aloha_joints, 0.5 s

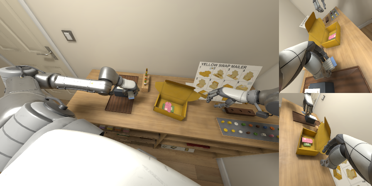R joints 48 76 -54 124 89 -41 -12, 567 -223 203, 6 13 -99, 42 90 14, 26, tips 15 30 134, 25 72 136, 7 72 136, -11 72 131. L joints 18 80 -46 142 43 -44 17, 455 259 138, 12 4 -99, -58 81 -4, 38, tips 13 -17 134, 25 -71 135, 6 -72 135, -11 -67 131. Torso joints 835. Base. Head 26 52. Camera 121 33 666, 55 27 -79, 44 -90 0
[0.314, 1.390, -0.801, 2.481, 0.756, -0.763, 0.305, 0.37, 0.013, -0.017, 0.134, 0.025, -0.071, 0.135, 0.006, -0.072, 0.135, -0.011, -0.067, 0.131, 0.832, 1.320, -0.942, 2.157, 1.557, -0.714, -0.202, 0.25, 0.015, 0.030, 0.134, 0.025, 0.072, 0.136, 0.007, 0.072, 0.136, -0.011, 0.072, 0.131, 0.835, 0.000, 0.000, 0.000, 0.457, 0.907]

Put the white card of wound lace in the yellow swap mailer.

[0.698, 1.113, -0.991, 2.327, 1.047, -0.872, -0.026, 0.22, 0.012, -0.033, 0.131, 0.025, -0.063, 0.133, 0.006, -0.067, 0.134, -0.011, -0.065, 0.131, 0.830, 1.322, -0.941, 2.160, 1.558, -0.712, -0.202, 0.25, 0.015, 0.030, 0.135, 0.024, 0.071, 0.135, 0.007, 0.072, 0.135, -0.011, 0.072, 0.131, 0.835, 0.000, 0.000, 0.000, 0.457, 0.907]
